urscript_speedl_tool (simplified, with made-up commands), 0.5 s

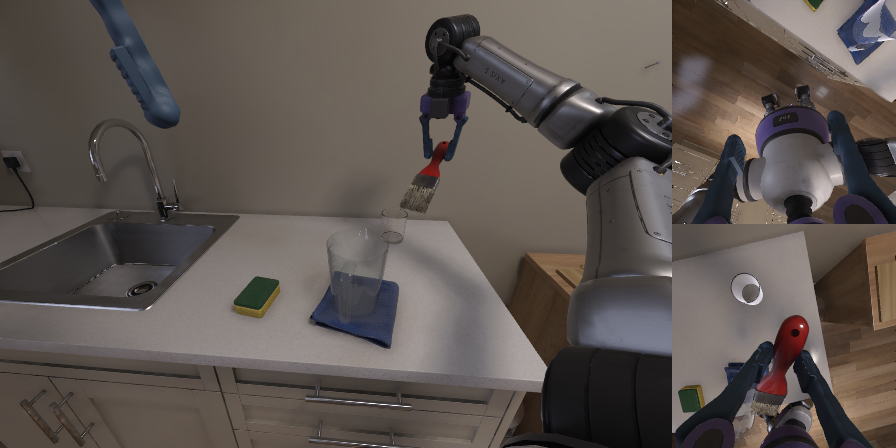R 231 115 607, 12 98 18, 84 0 -55, 27. L -147 5 132, 0 100 0, 76 0 64, 100. Camera 422, 0 44 90, 100 0 0

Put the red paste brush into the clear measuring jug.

right: speedl(in_tool([-0.083, -0.037, -0.088, 0.37, 0.45, -1.02]), a=5)
right: rq_move(255)
left: speedl(in_tool([0.000, 0.000, 0.000, 0.00, 0.00, 0.00]), a=5)
left: rq_move(0)
